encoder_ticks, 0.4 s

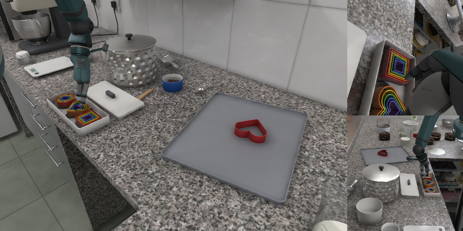R joints -49 67 91 55 153, 320 307 76, -20 19 -96, -33 -94 -12, 54, tips 15 0 124, 15 93 126, 6 44 74. Torso joints 903. Base. Camera 190 -519 498, 43 71 -56, 84 -53 -3
1487,2808,3079,2679,3789,54,15,0,124,15,93,126,6,44,74,903,0,0,2048

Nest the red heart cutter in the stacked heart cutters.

1680,2708,3249,2453,3404,24,15,21,124,15,74,126,6,44,74,903,0,0,2048
